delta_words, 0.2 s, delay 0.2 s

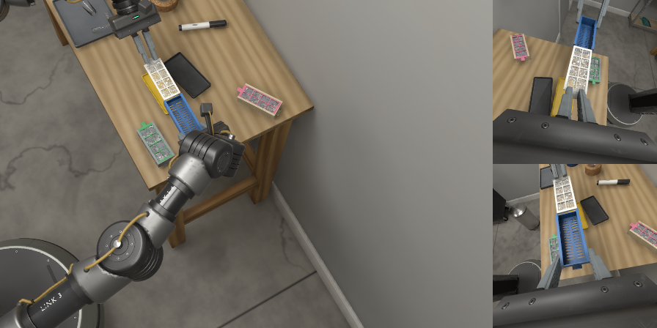R -35 1290 585, -34 74 58, 86 0 50, 49. L -146 1277 781, 35 72 -59, -86 0 -51, 11. Camera 2282, 7 93 37, 100 -7 0

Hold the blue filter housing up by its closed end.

R right 0 close 10 L right 4 near 7 close 11
